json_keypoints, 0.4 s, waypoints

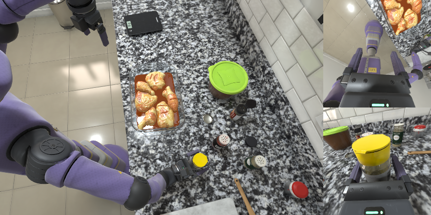R 316 -515 71, 86 -50 0, -50 -86 0, 68. L 379 -25 404, 0 0 -100, 0 -100 0, 68. Camera 141 -431 828, 34 22 -92, 57 -82 1
{"right": {"points": [212.8, -454.8, 71.1, 338.6, -477.3, 71.4, 294.3, -553.3, 71.0]}, "left": {"points": [379.4, -25.7, 524.2, 379.3, -69.4, 404.1, 379.1, 18.6, 404.2]}}

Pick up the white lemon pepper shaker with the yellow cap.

{"right": {"points": [212.8, -455.5, 71.5, 328.5, -495.2, 71.6, 304.3, -536.7, 71.3]}, "left": {"points": [379.2, -25.5, 524.0, 379.3, -69.4, 403.9, 379.1, 18.6, 404.0]}}
